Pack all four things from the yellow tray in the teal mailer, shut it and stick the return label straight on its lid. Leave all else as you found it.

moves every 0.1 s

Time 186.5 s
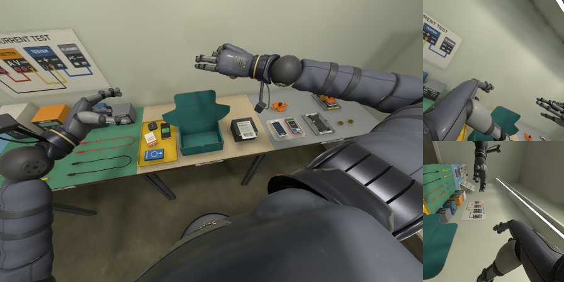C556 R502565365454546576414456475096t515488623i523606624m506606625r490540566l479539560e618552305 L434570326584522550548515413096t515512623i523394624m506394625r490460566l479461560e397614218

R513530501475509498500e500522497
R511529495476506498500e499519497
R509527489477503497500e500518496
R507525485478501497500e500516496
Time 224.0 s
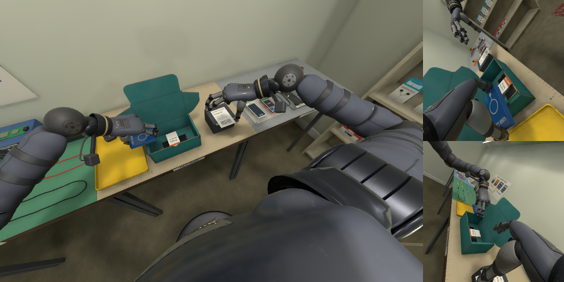C556 R510592341463593505408462511096t515488623i523606624m506606625r490540566l479539560e618573299 L436611329488595530409502458091t515505624i524398625m507400625r490457556l478458551e380584241

L551502531501499500500e527503544
L544502527
L534502521
L521502513
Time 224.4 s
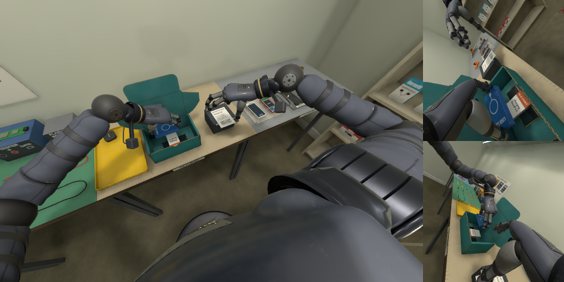C556 R510592341463593505408462511096t515488623i523606624m506606625r490540566l479539560e617573299 L453611339488595530410502457091t515505624i524398625m507400625r490457556l478458551e391584257

L509501505
hold
hold
hold
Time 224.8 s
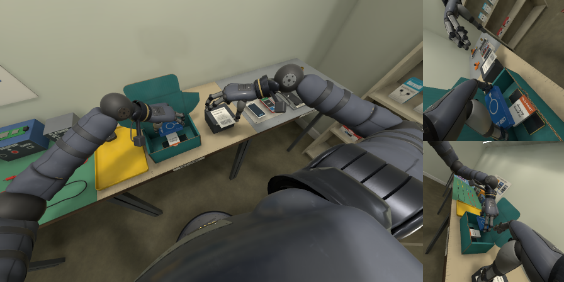C556 R510592341462593505408462511096t515488623i523606624m506606625r490540566l479539560e618573299 L457612342488595530410502457091t515505624i524398625m507400625r490457556l478458551e393585259

L500500500
L500502500
L499514500
L498527499
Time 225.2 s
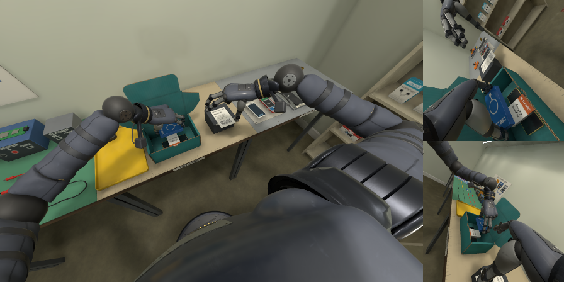C556 R510592341462593505408462511096t515488623i523606624m506606625r490540566l479539560e617573299 L457616342488595530410502457091t515505624i524398625m507400625r490457556l478458551e393586258

L498535499
L499535499
L499529499
L499521499
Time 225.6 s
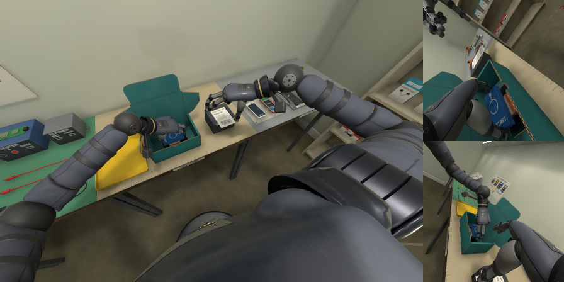C556 R510592341462593505408462511096t515488623i523606624m506606625r490540566l479539560e618573299 L456629342488595530410502457091t515505624i524398625m507400625r490457556l478458551e394592255

L500512499
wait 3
Lt500493501i500504501m500503500
L500499500t500501500i500501500m500501500
Lt500502500i500499500m500498500
Lt500502500i500498500m500497500
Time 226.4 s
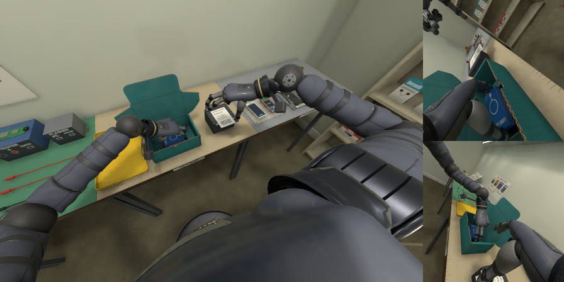C556 R510592341462593505408462511096t515488623i523606624m506606625r490540566l479539560e618573299 L456631341488595530410502457095t515508624i524398625m507399625r490457556l478458551e395593254

Lt500502500i500496499m500496500
Lt500504499m500496500r500501502l500501501
Lr500504504l501503503
Lt500501500i500499500r500501505l500501504
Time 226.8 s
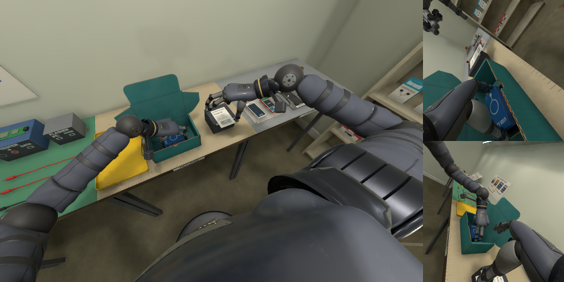C556 R510592341462593505408462511096t515488623i523606624m506606625r490540566l479539560e618573299 L456631341488595530410502457096t515512623i524395625m507394625r490458558l478460552e395593254

L500500500r500501503l500501503
Lr500499505l500499504
Ll501501504
L500499500l501501504
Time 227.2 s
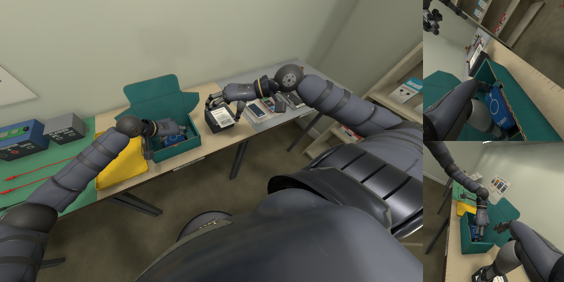C556 R510592341462593505408462511096t515488623i523606624m506606625r490540566l479539560e618573299 L456631342488595530410502457096t515512623i524394624m507394625r490459563l478460557e395593254

L500490500i500501500r500500502
L500475500
L496462497500499500500r500501501
L489454490r500501501
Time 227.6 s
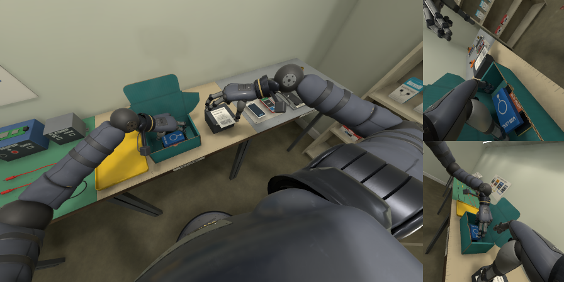C556 R510592341462593505408462511096t515488623i523606624m506606625r490540566l479539560e618573299 L456622341488595530410502457096t515511623i524395624m507394625r490459565l479461559e393590255

L476461481500498500500
L461478471499496500500
L451492465499496499500
L447498466499496499500
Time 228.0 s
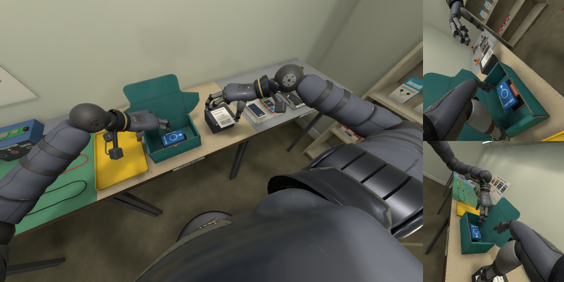C556 R510592341462593505408462511096t515488623i523606624m506606625r490540566l479539560e617573299 L441611330487595530412503453096t515511623i524395624m507394625r490460566l479461559e382585243

L445499470500496499500e474488449
L445501472499496500500
L443502477499496500500
L442504483499495499500
